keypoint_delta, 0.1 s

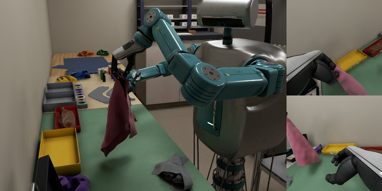R -96 455 1217, 29 57 -77, -93 0 -36, 39, tips 15 20 124, 21 74 126, 4 74 126. L -72 236 961, -7 97 25, 96 0 27, 0, tips 15 -43 122, 20 -55 125, 5 -52 124. Base. Camera 589, 0 31 95, 100 0 0

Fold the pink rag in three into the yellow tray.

R501500500504499501495500498t500500500i500500500m500499500 L500500500505500501496500499t502486494i500511496m500504498 B500500500
